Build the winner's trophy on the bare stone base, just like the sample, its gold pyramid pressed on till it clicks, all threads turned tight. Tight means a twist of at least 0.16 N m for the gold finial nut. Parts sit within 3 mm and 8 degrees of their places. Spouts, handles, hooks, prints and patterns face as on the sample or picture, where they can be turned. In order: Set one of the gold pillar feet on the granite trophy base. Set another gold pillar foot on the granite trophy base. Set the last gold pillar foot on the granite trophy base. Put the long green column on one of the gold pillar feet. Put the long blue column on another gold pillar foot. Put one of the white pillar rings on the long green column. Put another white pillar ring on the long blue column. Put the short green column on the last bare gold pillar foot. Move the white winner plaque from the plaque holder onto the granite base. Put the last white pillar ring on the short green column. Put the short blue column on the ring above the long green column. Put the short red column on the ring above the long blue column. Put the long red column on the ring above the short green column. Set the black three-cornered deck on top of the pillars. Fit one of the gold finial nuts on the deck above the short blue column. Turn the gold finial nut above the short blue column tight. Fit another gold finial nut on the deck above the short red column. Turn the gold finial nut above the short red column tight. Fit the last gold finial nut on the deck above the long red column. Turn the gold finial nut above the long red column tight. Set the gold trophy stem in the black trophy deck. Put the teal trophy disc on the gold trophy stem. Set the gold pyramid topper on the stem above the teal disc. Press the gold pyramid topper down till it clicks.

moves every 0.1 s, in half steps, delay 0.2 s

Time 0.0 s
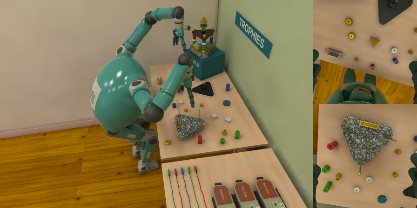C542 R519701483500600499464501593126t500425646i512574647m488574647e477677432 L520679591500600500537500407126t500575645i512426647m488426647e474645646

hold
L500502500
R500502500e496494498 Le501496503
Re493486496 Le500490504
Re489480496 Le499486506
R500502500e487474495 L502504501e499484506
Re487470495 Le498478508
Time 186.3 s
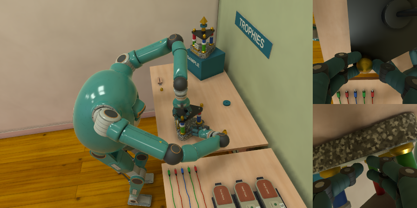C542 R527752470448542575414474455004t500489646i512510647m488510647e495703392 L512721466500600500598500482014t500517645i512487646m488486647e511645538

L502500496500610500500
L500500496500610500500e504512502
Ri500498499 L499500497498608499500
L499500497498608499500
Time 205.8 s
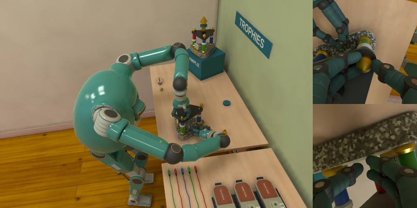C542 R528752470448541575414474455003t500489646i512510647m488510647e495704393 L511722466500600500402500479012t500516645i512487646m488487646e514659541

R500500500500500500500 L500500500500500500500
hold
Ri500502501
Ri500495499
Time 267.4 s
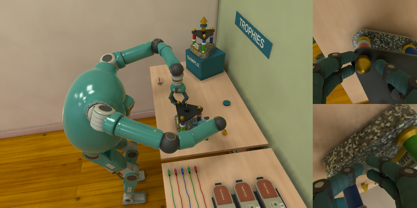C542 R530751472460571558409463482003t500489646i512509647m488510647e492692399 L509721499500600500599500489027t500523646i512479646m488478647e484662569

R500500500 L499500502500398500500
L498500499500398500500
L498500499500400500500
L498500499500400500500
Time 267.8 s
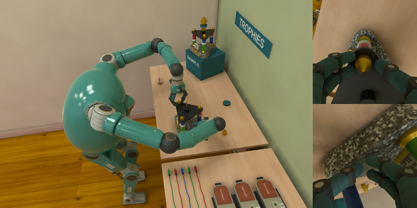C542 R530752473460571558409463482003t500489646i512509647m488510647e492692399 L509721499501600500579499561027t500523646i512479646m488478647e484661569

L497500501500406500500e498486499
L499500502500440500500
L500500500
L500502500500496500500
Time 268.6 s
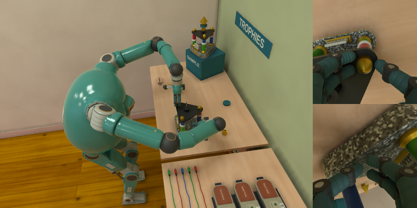C542 R530752473460571558409463482003t500489646i512509647m488510647e492692399 L509721499501600500516499599027t500523646i512479646m488478647e483659569

L500500500500506500500t500494500i500505500m500505500
L500500500500508500500t500494500i500505500m500505500
L500500500500510500500t500500499i500505500m500505500
L500500500500518500500i500505500m500502500
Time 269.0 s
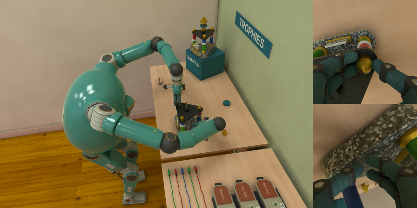C542 R530752473460571558409463482003t500489646i512509647m488510647e492692399 L509721499501600500520499598017t500518646i512483646m488483647e483659569

L500500500500532500500t500494498i500502499m500503499
L502500501500560500500t500487496i500505497m500506497
L502500501500588500500t500482494i500509496m500510496
L501500498500600500500i500511496m500511496
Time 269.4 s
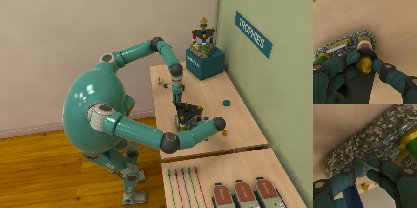C542 R530752473460571558409463482003t500489646i512509647m488510647e492692399 L509721499501600500546499589015t500517645i512485646m488485647e484660569

L501500498500602500500
L501500498500602500500
L501500498500602500500
L499500497500602500500
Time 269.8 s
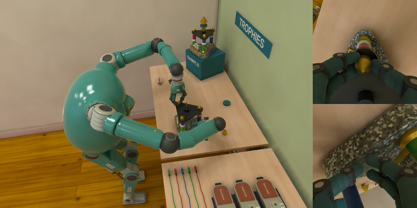C542 R530752473460571558409463482003t500489646i512509647m488510647e492692399 L509721499501600500595500533013t500515645i512485646m488485646e484662569

L499500497500602500500
L501500498500602500500
L500500500500602500500
L498500499500602500500
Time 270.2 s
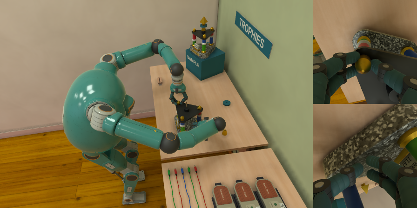C542 R530752473460571558409463482003t500489646i512509647m488510647e492692399 L509721499500600500591500457013t500515645i512485646m488484647e484664569

L500500500500602500500
L500500500500602500500e501498498
Re504492502 L500500500500602500500
L500500500500602500500
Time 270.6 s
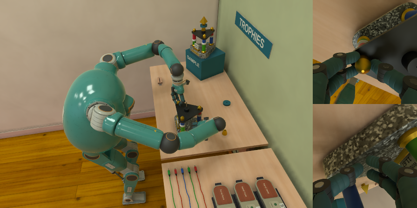C542 R530752473460571558409463482003t500489646i512509647m488510647e492692399 L509722498500600500535500406013t500515645i512485646m488484647e484665569

L500500500500600500500
L500500500500602500500
L500500500500602500500
L500500500498602499500
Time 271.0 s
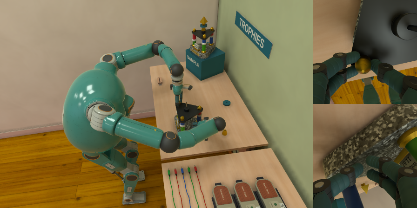C542 R530752473460571558409463482003t500489646i512509647m488510647e493691399 L509722498499600501460500408013t500515645i512485646m488484647e484665568

L502500501498602499500
L502500501500602500500m500512495
L502500501500602500500
L502500501500602500500
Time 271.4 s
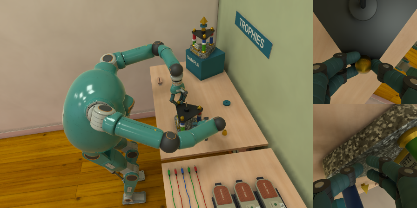C542 R530752473460571558409463482003t500489646i512509647m488510647e493691399 L508722499500600501408500462013t500516646i512485646m488485646e484667569

L501500498500602500500
L501500498500602500500
L503500499500602500500
L503500499500602500500
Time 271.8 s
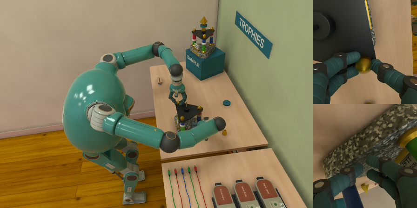C542 R530752473460571558409463482003t500489646i512509647m488510647e493691399 L508722499500600501407500537013t500516646i512485646m488485646e484668569

L501500498500596500500
L501500498500560500500
hold
hold
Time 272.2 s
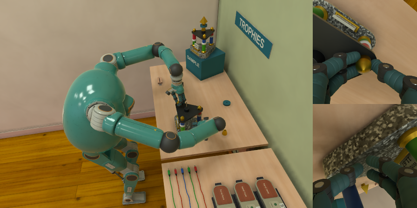C542 R530752473460571558409463482003t500489646i512509647m488510647e493691399 L509722499501600501448499585013t500516646i512485646m488485646e484669569

hold
R500506500 L501500498499496502500t500492497i500505498m500506498
R500510500 L501500498499490502500t500501500i500501500m500501500
L499500497498478499500t500501500i500499500m500499500
L499500497498464499500t500502500i500497500m500497500
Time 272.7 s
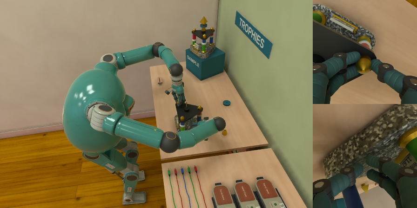C542 R530752473460571559409463482003t500490645i512509647m488510647e493691400 L509722499500600501447499585014t500516646i512485646m488485646e484669569

L499502497500438500500t500503500i500496500m500496500
Rt500498501 L499500497500412500500t500505500i500494500m500494500e502490496
L501500498500402500500t500505499m500496500
Rt500497501 L502500501500398500500t500502499
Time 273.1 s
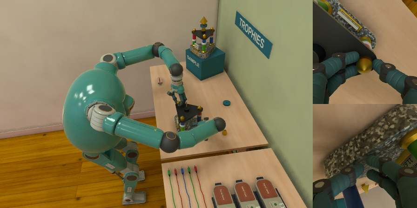C542 R530752473460570559409463482002t500490645i512510647m488510647e493691399 L508722499500600500420500560021t500520646i512482646m488482646e484668569

L500498500500398500500
L501500498500398500500
Rt500496501i500501499 L501500498500398500500
L501500498500398500500
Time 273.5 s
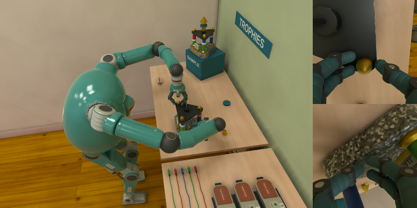C542 R530752473460570559409463482002t500490645i512510647m488510647e493691399 L508722498500600500401500487027t500523645i512478646m488478647e485667569

L503500499500398500500
Ri500500501 L502500501500400500500e498488499
Rt500496502i500500501 L502500501502398501500
L502498501500398500500
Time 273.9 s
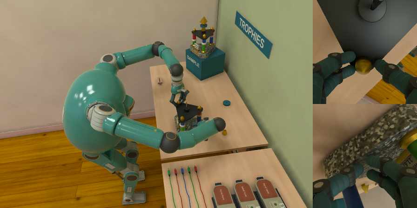C542 R530752473460570559409463482003t500490645i512510646m488510647e493691399 L509722498500600500438500421028t500523645i512478646m488478647e484666569

Rt500496502 L502502501500398500500
L502500501500398500500
L502500501500398500500
Rt500495502 L502500501500398500500
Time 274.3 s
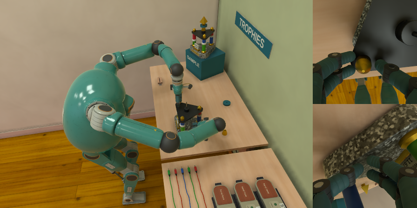C542 R530752473460570559409463482003t500490645i512510647m488510647e493691400 L509722498500600500510500401028t500523645i512478646m488478647e484665569

L502500501500400500500
L502498501500400500500
L501498503502398501500e500486500
L499500502502398501500
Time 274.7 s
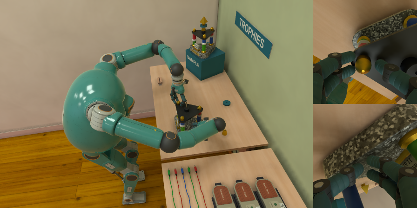C542 R530752473460570559409463482004t500490645i512510647m488510647e493691400 L509722499500600499577500436028t500523645i512478646m488478647e484664569

L500500500500398500500
L500498500501398498500
Rt500494502 L499500502500400500500
L500502500500400500500
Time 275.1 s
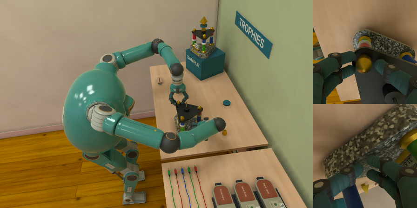C542 R530752473460570559409463482004t500489645i512510647m488510647e493691399 L509721499500600500600500508028t500523645i512478646m488478647e484662569

L500502500500398500500
L500500500500398500500e498486499
L499500502500398500500
L500500500500406500500
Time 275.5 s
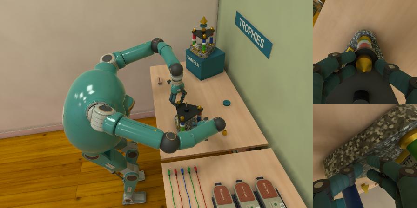C542 R530752473460570559409463482004t500489645i512510647m488510647e493691399 L509721499501600500566500575028t500523645i512478646m488478647e484660569

L500500500500440500500
L500500500500478500500
hold
hold
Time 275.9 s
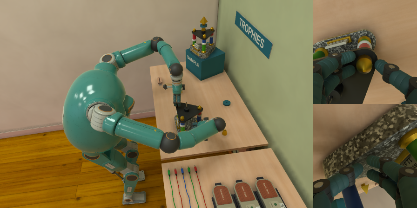C542 R530752473460570559409463482004t500489645i512510647m488510647e493691399 L509721499501600500517500599028t500523645i512478646m488478647e484659569

Rt500495503 L500500500500502500500t500497500i500504500m500504500
L500500500500504500500t500496500m500505500
L502500501500508500500t500496500i500504500m500505500
L502500501500510500500t500496500i500505500m500505500
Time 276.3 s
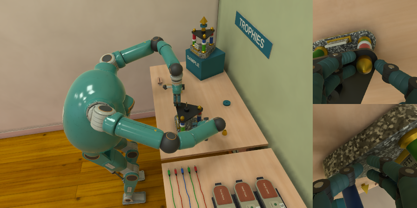C542 R530752473460570559409463482004t500489646i512510647m488510647e493691399 L509721499501600500518500598023t500521645i512481646m488481647e484659569

L502500501500518500500t500496500m500505500
L500500500500532500500t500501500i500505500m500502500
Rt500494501 L502502501500560500500i500502500m500500499
L503502499500588500500t500494498i500503499m500505498
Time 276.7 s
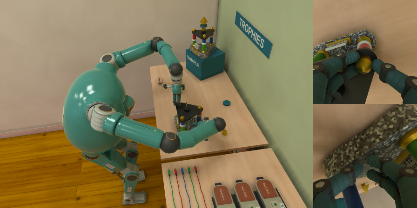C542 R530752473460570559409463482004t500489646i512510647m488510647e493691399 L509721499501600500533500594017t500519646i512485647m488484647e484659569

L503500499500600500500t500488496i500507497m500509497
L503500499500602500500
L501500498500602500500t500488496i500509497m500509497
L501500498500602500500t500487495i500510496m500510496
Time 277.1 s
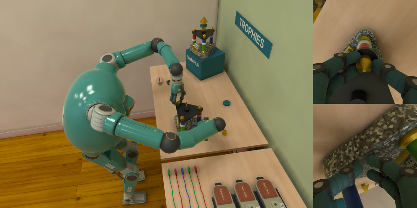C542 R530752473460570559409463482004t500489645i512510647m488510647e493691399 L509721499501600500587500550015t500517645i512486646m488486646e484662570

L501500498500602500500t500486495i500511496m500511496
L501500498500602500500t500486494
L501500498500602500500e501498494
L501500498500602500500
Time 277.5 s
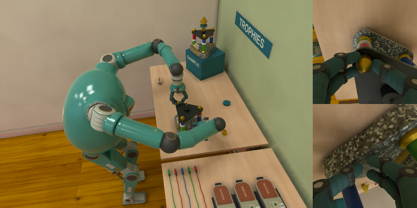C542 R530752473460570559409463482004t500489645i512510647m488510647e493691399 L509721499500600500597500475014t500517645i512486646m488486646e484664570

L499500497500602500500
L499500497500602500500
L499500497500600500500
Rt500495502 L501500498500602500500
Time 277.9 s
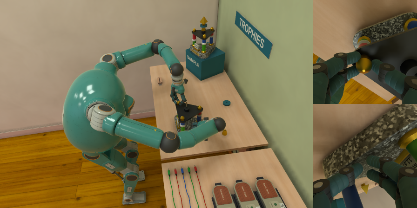C542 R530752473460570559409463482004t500489645i512510647m488510647e493691399 L509721499500600500553500415014t500517645i512486646m488486646e484664569

L500500500500602500500
L500500500500602500500
L498500499500602500500
L498500499500602500500
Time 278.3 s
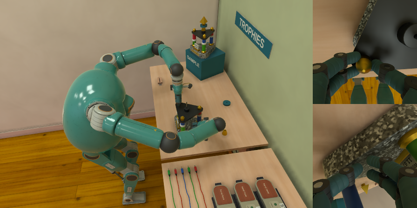C542 R530752473460570559409463482005t500489645i512510647m488510647e493691399 L509722498500600500478500402014t500517645i512486646m488486646e484666569

L500500500499602502500
L500500500499602502500
L500500500500602500500
Rt500496502 L500500500500602500500
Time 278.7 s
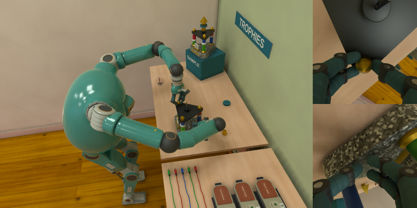C542 R530752473460570559409463482005t500488645i512510647m488510647e493691399 L509722498499600500416500445014t500517645i512486646m488486646e484667569

L500500500500602500500
L499500502500602500500
L499500502500602500500
L499500502500602500500
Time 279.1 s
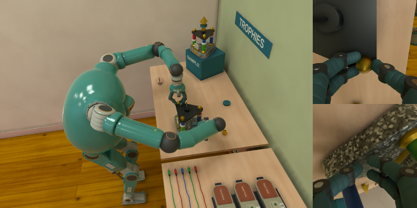C542 R530752473460570559409463482004t500489646i512510647m488510647e493691399 L508722499500600501402500519014t500517645i512486646m488486646e484668569

L500500500500602500500e499496502
L502500501500596500500
L502500501502558501500
L500500500502520501500
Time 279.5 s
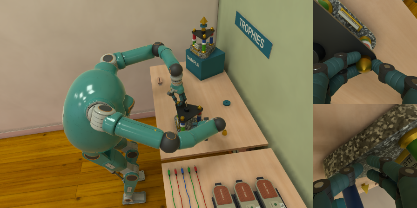C542 R530752473460570559409463482004t500489646i512510647m488510647e493691399 L508722499501600500442500581014t500517645i512486646m488486646e484668569

hold
hold
R498510499 L500500500500496500500t500493498i500505498m500506498
R498512499t500496501 L500500500500490500500t500501500i500501500m500501500
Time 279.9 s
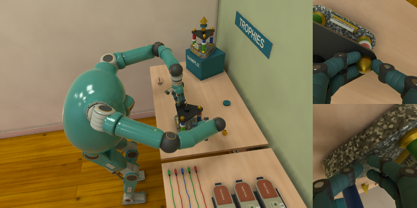C542 R530752473460570559409463482004t500489646i512510647m488510647e493691399 L508722499501600501449499586014t500517645i512486646m488486646e484668569

L500502500500480500500t500501500i500499500m500499500
L500502500499464502500t500502500i500497500m500497500
R499510497 L500502500500436500500t500503500i500496500m500496500
L500500500500412500500t500503500i500496500m500496500
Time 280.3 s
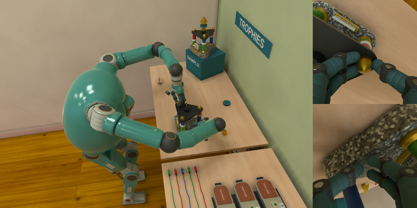C542 R530753473460570559409464482003t500490645i512510647m488510647e493691400 L508722499500600501436500577018t500519645i512485646m488484647e484668569

L501500498500402500500t500501500i500497500
Rt500494503i500499500 L503500499500398500500t500501500i500497500m500497500
L503500499500398500500m500498500
Ri500499499 L503500499500400500500t500501500i500498500
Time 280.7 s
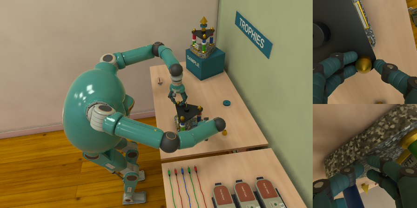C542 R530753473460570559409463482003t500490645i512511647m488510647e493691400 L508722499500600501401500516024t500521645i512480646m488480647e484668569

Rt500493503 L501500498500398500500e501490498
Ri500499499 L501500498500398500500t500501500
L503498499500398500500
Rt500492503 L503498499500398500500
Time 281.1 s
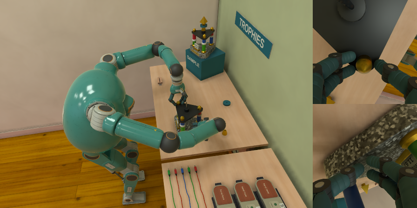C542 R530753473460570559409463482002t500491645i512510646m488510647e493692400 L508722498499600500418500443027t500522645i512479647m488479647e484667569

Ri500500501 L503500499500398500500
L503502499500398500500
L504500502500398500500
Rt500492503 L504500502500398500500
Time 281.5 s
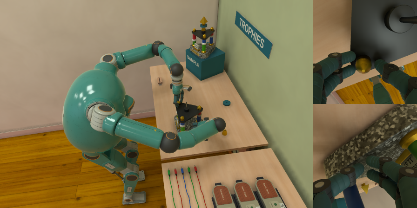C542 R530753473460570559409464482002t500490645i512510647m488510647e493692400 L509722498500600500481500402027t500523645i512479647m488479647e484666569

Rt500491503 L502500501502398501500e498488499
Ri500501500 L502500501502400501500
L502500501500398500500
L502502501500398500500
